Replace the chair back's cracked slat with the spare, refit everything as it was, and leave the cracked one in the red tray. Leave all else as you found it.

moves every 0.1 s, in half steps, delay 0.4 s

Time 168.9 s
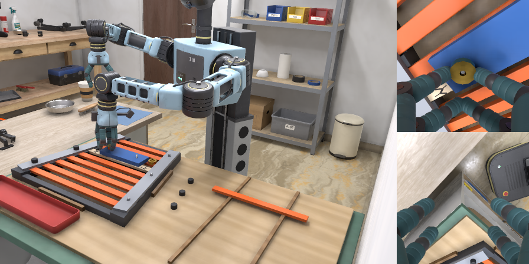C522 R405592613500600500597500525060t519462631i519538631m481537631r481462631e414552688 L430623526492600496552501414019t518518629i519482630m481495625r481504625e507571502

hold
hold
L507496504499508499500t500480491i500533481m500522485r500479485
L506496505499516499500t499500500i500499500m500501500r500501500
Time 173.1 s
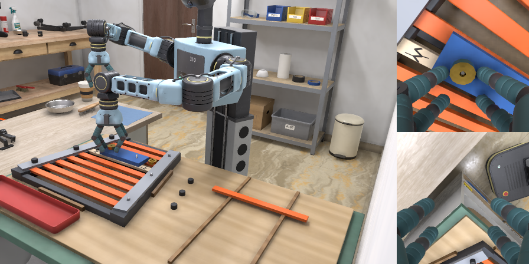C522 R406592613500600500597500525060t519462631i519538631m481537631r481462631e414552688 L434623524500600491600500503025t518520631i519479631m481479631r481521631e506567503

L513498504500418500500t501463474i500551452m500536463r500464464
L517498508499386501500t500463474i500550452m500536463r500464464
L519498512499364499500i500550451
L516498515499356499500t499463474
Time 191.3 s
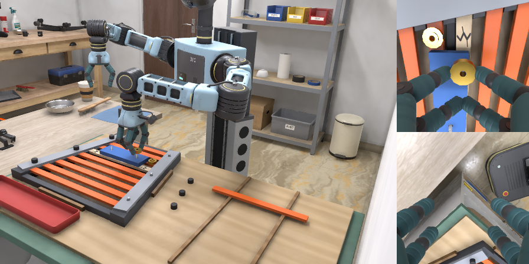C522 R406592613500600500597500525060t519462631i519538631m481537631r481462631e414552688 L458616508499600500448500414021t519518630i519481631m481494626r481505627e530569494

L626502410499530499500
L626504410499530499500
L623512413499528499500
L616526417499528499500t499484494i501526487
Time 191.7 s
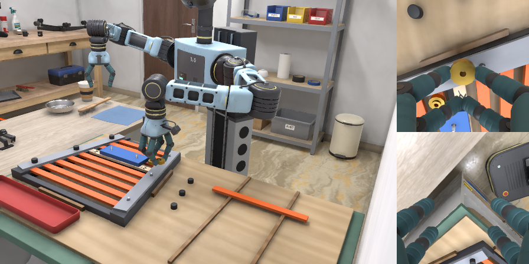C522 R406592613500600500597500525060t519462631i519538631m481537631r481462631e414552688 L478617493500600500435500424021t519518630i519481631m481494627r481505627e552568494

L590548436499526499500i501526487
L562568457499522499500i501526488
L532568478499514499500i501526488
L514556491
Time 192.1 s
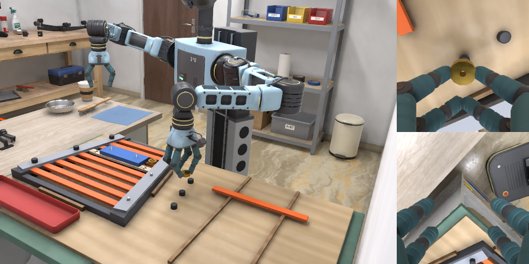C522 R406592613500600500597500525060t519462631i519538631m481537631r481462631e414552688 L498619478499600500424500436021t519518630i519481631m481494627r481506627e570566500

L506538500
L503526503
L501516501
L501510501
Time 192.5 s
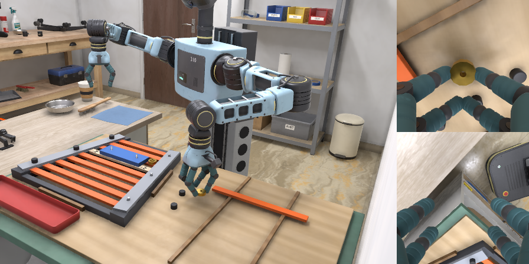C522 R406592613500600500597500525060t519462631i519538631m481537631r481462631e413552688 L508630470500600500416500445021t518518630i519482631m481494627r481506627e577565503

hold
hold
hold
hold
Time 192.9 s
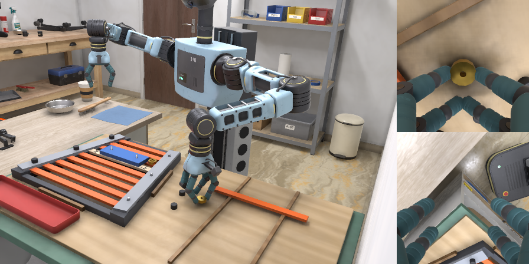C522 R406592613500600500597500525060t519462631i519538631m481537631r481462631e414552688 L509634470500600500416500445021t518518630i519481631m481494627r481506627e577565503

hold
hold
L500498503
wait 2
L500498503t500492498i500514495m500505498r500495498
Lt500499500i500499500m500499500r500499500
Lt500502500i500498500m500498500r500502500
L500494503t500504500i500496500m500496500r500504500
L500478503t500511500i500491500m500486502r500516502
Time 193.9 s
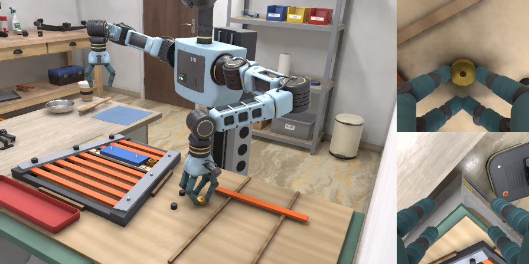C522 R406592613500600500597500525060t519462631i519538631m481537631r481462631e414552688 L509634471500600500416500445021t518518630i519481631m481494627r481506627e577565503

L499454504t500523500i500479499m500471503r500529503
L489426512500494500500t501518500m500471503r500529503
L471408525500488500500i500487500m500478502r500522502
L438422554500482500500
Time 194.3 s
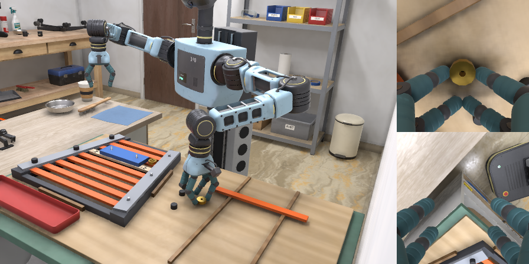C522 R406592613500600500597500525060t519462631i519538631m481537631r481462631e414552688 L508634471500600500416500445026t518521631i519478632m481492627r481508627e577565503

L408446578500478500500i500498500r500506500
L384474597500476500500m500497500e415514459
L376488603500474500500e400512458
L373496606500474500500
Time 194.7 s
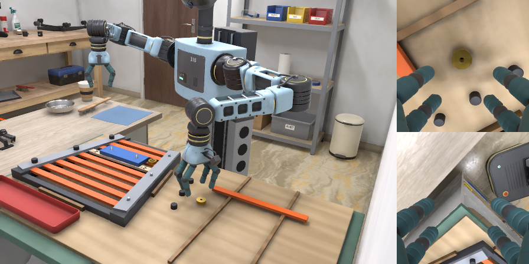C522 R406592613500600500597500525060t519462631i519538631m481537631r481462631e414552688 L506622473500600499419500442066t519541631i519459631m481462631r481537631e576565502

L373498609500474500500
L373500609501474501500
L373500609501474501500
L372500607501474501500
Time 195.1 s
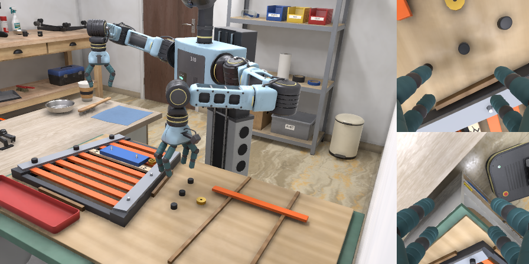C522 R406592613500600500597500525060t519462631i519538631m481537631r481462631e413552688 L490618486500600499426500432067t519541631i519458631m481459631r481541631e565566497

L377504604501476501500e358510514
L398512588500480503500e383504519
L426520565500484503500e416508520
L459518538
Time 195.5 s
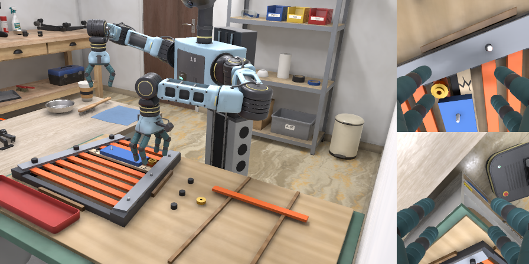C522 R406592613500600500597500525060t519462631i519538631m481537631r481462631e414552688 L469618503501600499437500422067t519541631i519458631m481459631r481541631e544569493

L481512518
hold
hold
hold
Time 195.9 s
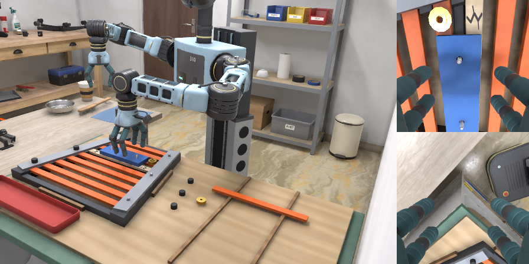C522 R406592613500600500597500525060t519462631i519538631m481537631r481462631e414552688 L451619518501600499447500415067t519541631i519458631m481459631r481541631e523570496

hold
hold
L503498500
L504498498
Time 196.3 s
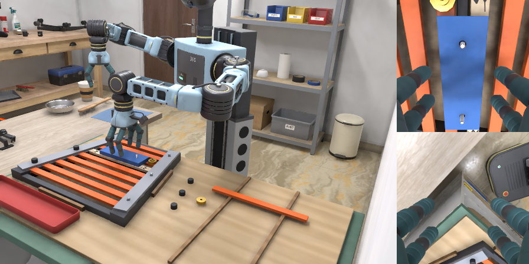C522 R406592613500600500597500525060t519462631i519538631m481537631r481462631e414552688 L448621520500600500449500414067t519541631i519458631m481459631r481541631e520571497

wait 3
L501512501500498500500
L500526503
L502532504
L503530503
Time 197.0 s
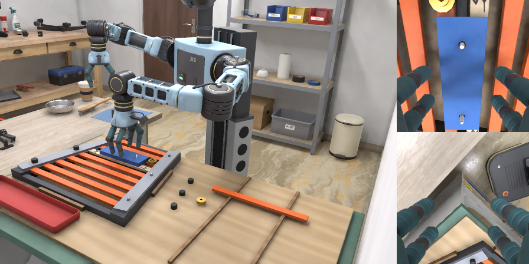C522 R406592613500600500597500525060t519462631i519538631m481537631r481462631e414552688 L448621520500600500449500414067t519541631i519458631m481459631r481541631e521571497

L501522501
L503516500
L501510501
hold
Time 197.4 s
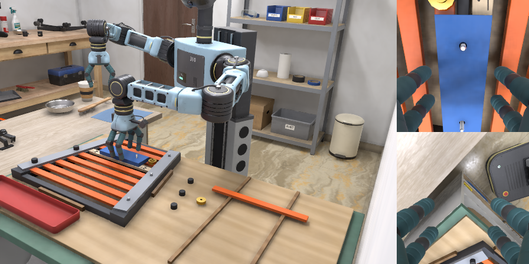C522 R406592613500600500597500525060t519462631i519538631m481537631r481462631e414552688 L448625520501600500450500414067t519541631i519458631m481459631r481541631e520572497

hold
hold
hold
Lt500490500i500511500m500510500r500495500
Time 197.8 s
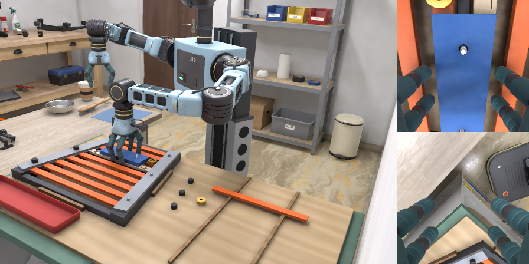C522 R406592613500600500597500525060t519462631i519538631m481537631r481462631e414552688 L448627520501600500450500414067t519541631i519458631m481459631r481541631e521574497

L503500500
Lt500495500i500505500m500505500r500495500
L503498500r500495500
Lr500495500
L501494501r500495500
L501482501t500493499i500511498m500511498r500490499
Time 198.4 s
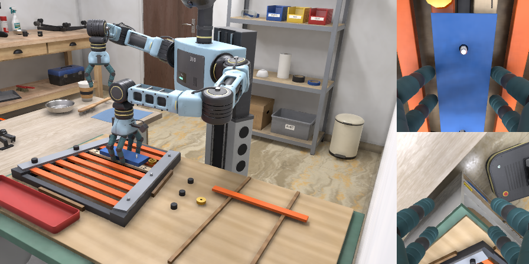C522 R406592613500600500597500525060t519462631i519538631m481537631r481462631e414552688 L448628520500600500450500414054t519535631i519465631m481464631r481539631e521574497

L501466501t500485497i500523495m500523495r500479495
L501450501t500479495i500532491m500532491r500470491
L498440496r500470491
L482450464
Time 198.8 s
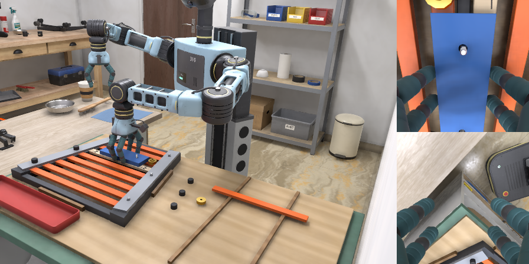C522 R406592613500600500597500525060t519462631i519538631m481537631r481462631e414552688 L448627520501600500450500414055t519535631i519464631m481464631r481534631e521574497

L461466428
L440488392
L430506373
L437524386
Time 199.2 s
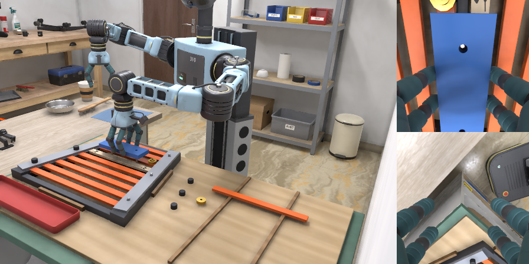C522 R406592613500600500597500525060t519462631i519538631m481537631r481462631e414552688 L448620520500600500450500414050t519533630i519467631m481467631r481533631e520571497

L455532414
L474526448
hold
hold
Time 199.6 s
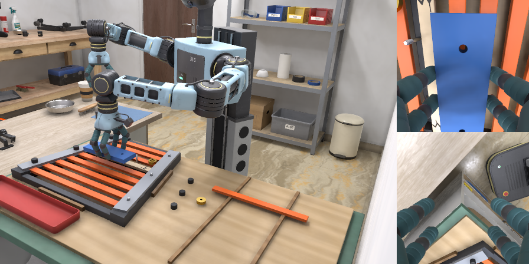C522 R406592613500600500597500525060t519462631i519538631m481537631r481462631e414552688 L438618503501600501449501414050t519533630i519467631m481467631r481533631e515569499

L501502499
hold
hold
hold
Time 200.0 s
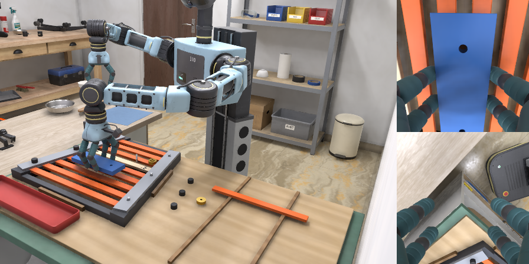C522 R406592613500600500597500525060t519462631i519538631m481537631r481462631e414552688 L433622494501600500450501414050t519533630i519467631m481467631r481533631e509570501

L503508503
L502516504
L502522504
L500520503
L501516501
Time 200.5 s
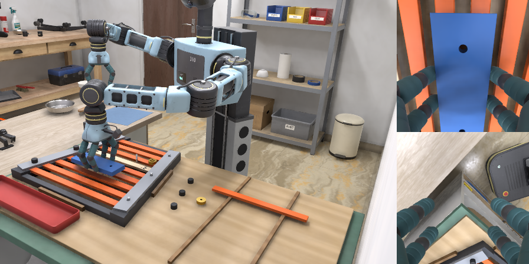C522 R406592613500600500597500525060t519462631i519538631m481537631r481462631e414552688 L433622494500600500450500414050t519533630i519467631m481467631r481533631e509570501

L501512501
L501508501
L501506501
hold
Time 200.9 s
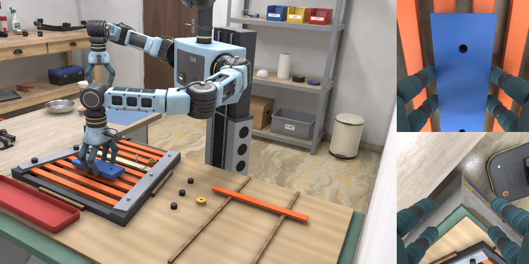C522 R406592613500600500597500525060t519462631i519538631m481537631r481462631e414552688 L433626494501600500450500414050t519533630i519467631m481467631r481533631e509572502

hold
hold
L503500500t500486497i500523494m500523494r500477494
Lt500495499i500508499m500508499r500492499
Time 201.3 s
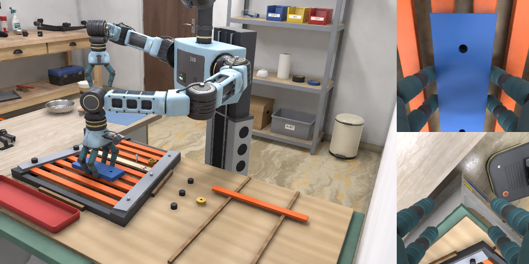C522 R406592613500600500597500525060t519462631i519538631m481537631r481462631e414552688 L433627494500600500450500414050t519533630i519467631m481467631r481533631e509572502

Lt500501500i500499500m500499500r500501500
L503496500t500503500i500497500m500497500r500503500
L503478500t500505500i500495500m500495500r500505500
L508458500500506500500t500507500i500493500m500493500r500507500
L538448497500536500500i500495500m500495500
L576450492500574500500
L616466488500608500500t500501501r500501500
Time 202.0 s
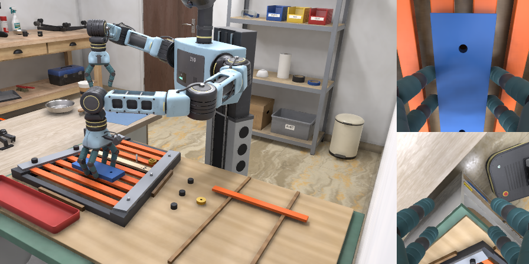C522 R406592613500600500597500525060t519462631i519538631m481537631r481462631e414552688 L433628494500600500450500414054t519535630i519465631m481465631r481535631e509573502

L644482484501630499500t500500501
L658494484501640499500
L659502485501640499500
L633512487501620499500
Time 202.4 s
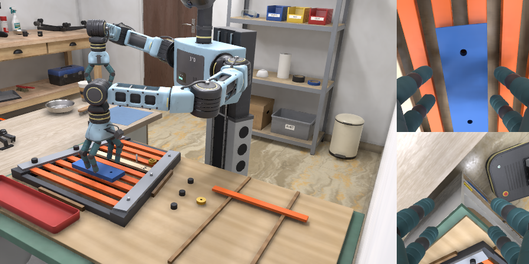C522 R406592613500600500597500525060t519462631i519538631m481537631r481462631e414552688 L437621494500600499436500423066t519541630i519459631m481459631r481541631e514570499

L599520491501594499500
L558518497501558496500
L528510499500530497500
L510504501
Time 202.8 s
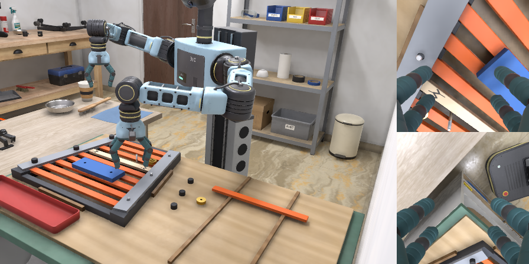C522 R406592613500600500597500525060t519462631i519538631m481537631r481462631e414552688 L461619491499600499401499488066t519541631i519459631m481459631r481541631e538569493

hold
hold
hold
hold
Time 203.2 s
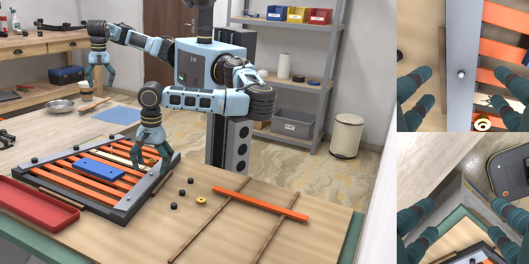C522 R406592613500600500597500525060t519462631i519538631m481537631r481462631e414552688 L473621490500600500404500529066t519541631i519459631m481459631r481541631e550569494

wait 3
L500502503t500495500i500505500m500505500r500495500
L501506501501502501500
L501510501i500505500m500505500r500495500
L501512501t500495500i500505500m500505500r500495500
L501512501i500505500m500505500r500495500
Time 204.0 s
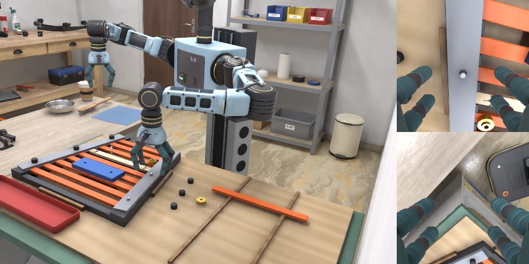C522 R406592613500600500597500525060t519462631i519538631m481537631r481462631e414552688 L474622490500600500405500530066t519541631i519459631m481459631r481541631e550569494

L501512501t500490498i500515498m500515498r500485498
L501514501t500496499i500506499m500506499r500494499
L501518501t500501500i500499500m500499500r500501500
L501520501i500494501m500494501r500506501
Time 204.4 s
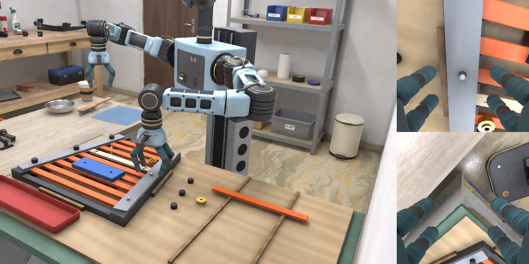C522 R406592613500600500597500525060t519462631i519538631m481537631r481462631e414552688 L474623490500600500405500531056t519536631i519464631m481464631r481536631e550570494

L501516501
hold
hold
hold
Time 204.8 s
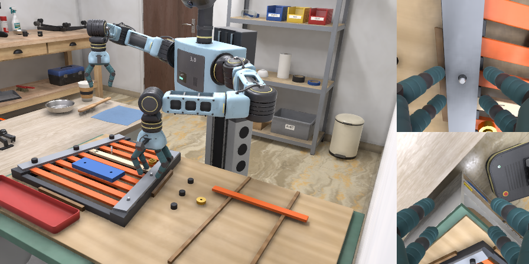C522 R406592613500600500597500525060t519462631i519538631m481537631r481462631e414552688 L474626490500600500405500531042t519530630i519472630m481472630r481528630e550570494

hold
L500500500t500495500i500505500m500505500r500495500
L501502499
L503500500t500495500i500505500m500505500r500495500
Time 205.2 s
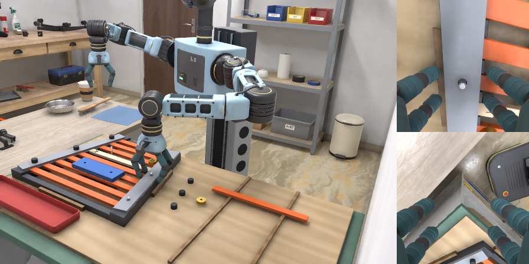C522 R406592613500600500597500525060t519462631i519538631m481537631r481462631e414552688 L474628490500600500405500531049t519533631i519467631m481467631r481533631e550571494

L503498500t500495500i500505500m500505500r500495500
L501496501t499500500i500505500m500505500r500499500
L501494501t500499500i500501500m500501500r500499500
L501486501t500493498i500510497m500509497r500489497
L501476501t500486496i500519494m500519494r500480494
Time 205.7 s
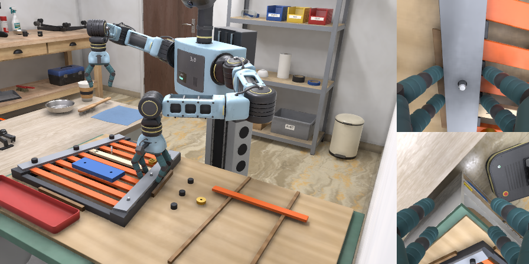C522 R406592613500600500597500525060t519462631i519538631m481537631r481462631e414552688 L473628490500600500405500531041t519529631i519472631m481472631r481529631e550571494

L501464501t500483495i500525491m500524491r500475491e499484499
L507458501500498500500r500476492
L530458500499488499500t500486496
L559464501500474500500
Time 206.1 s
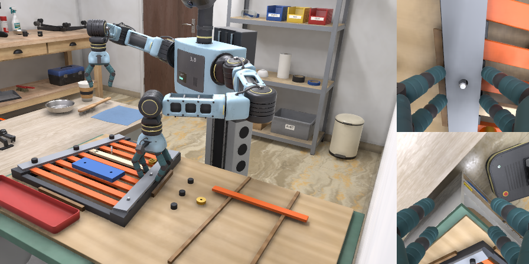C522 R406592613500600500597500525060t519462631i519538631m481537631r481462631e414552688 L474627489500600500405500531036t519526631i519474631m481474631r481527631e550571494

L593476500500458500500
L617486501500450500500
L632496500501444499500
L637498500501442499500
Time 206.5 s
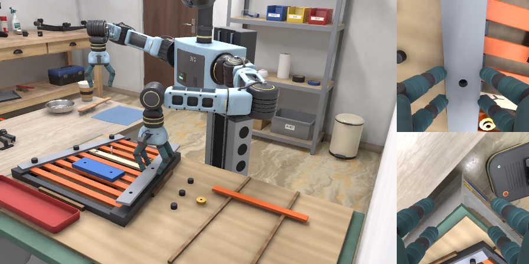C522 R406592613500600500597500525060t519462631i519538631m481537631r481462631e414552688 L476621489500600500404500528034t518525630i519475631m481475630r481525630e552568494

L637500500501442499500
L637500500501442499500e613482579
L637500500501442499500e607482590
L637500500501442499500e598486597
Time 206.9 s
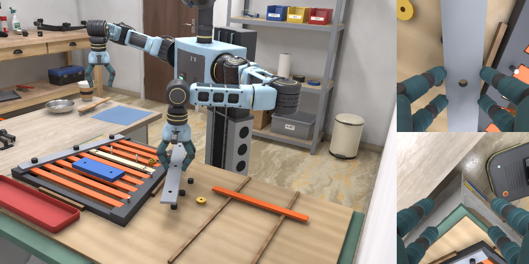C522 R406592613500600500597500525060t519462631i519538631m481537631r481462631e414552688 L494619489499600500400499500034t518525630i519475631m481475630r481525630e568565499

L639500501501442499500e588486605
L639502501500442497500
L639500499500440497500
L637502500500440497500
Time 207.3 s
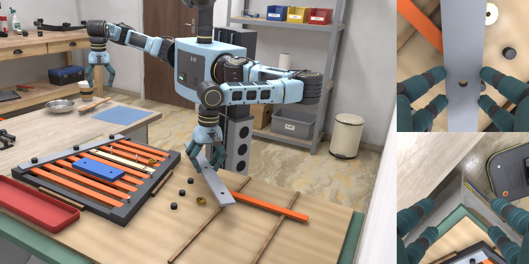C522 R406592613500600500597500525060t519462631i519538631m481537631r481462631e413552688 L517619488499600500405499468034t518525630i519475631m481475630r481525630e588562511

L636512499501442499500e543490603
L627524502501444499500e533492594
L598538501501452499500e520496566
L562544501499462499500e510500536
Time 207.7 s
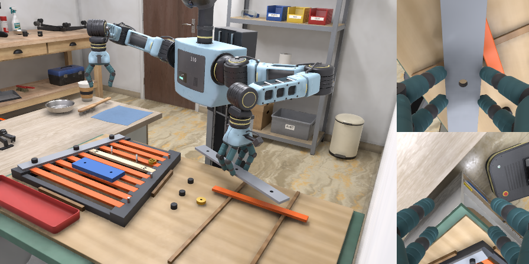C522 R406592613500600500597500525060t519462631i519538631m481537631r481462631e413552688 L539619488499600500421500439034t518525630i519475631m481475630r481525630e601559529

L531534502
L511518502499488499500
hold
hold
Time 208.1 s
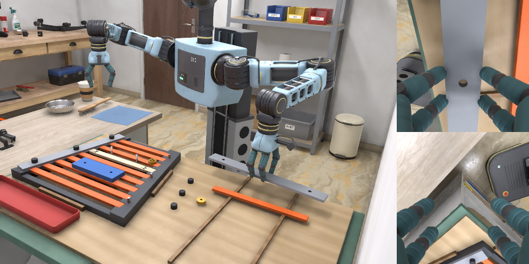C522 R406592613500600500597500525060t519462631i519538631m481537631r481462631e413552688 L558624488499600501443500418034t518525630i519475631m481475630r481525630e607558544

hold
L503510500
L503520500500502500500
L503524500
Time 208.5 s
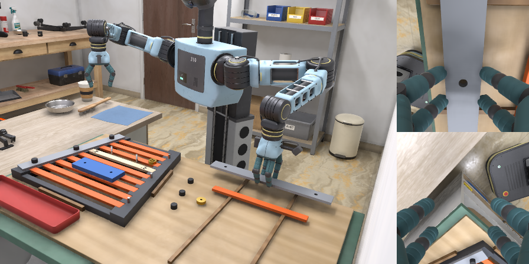C522 R406592613500600500597500525060t519462631i519538631m481537631r481462631e413552688 L560627488500600500449500414034t518525630i519475631m481475630r481525630e608558546

L503522500
L501518501
L501512501
L500508503
